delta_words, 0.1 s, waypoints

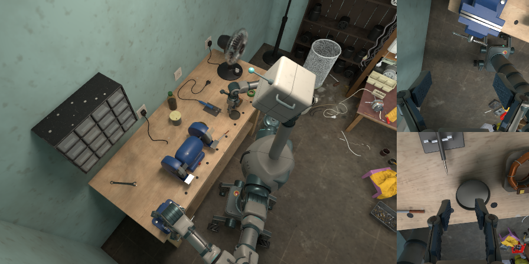R 175 1383 1015, 0 100 1, 65 -1 76, 40. L -135 1149 204, 0 100 0, 29 0 96, 96. Base. Camera 1472, -4 86 52, 100 4 0

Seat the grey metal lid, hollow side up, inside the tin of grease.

R right 25 down 15 away 3 tipaway 0 close 1 L left 1 near 1 B500500500
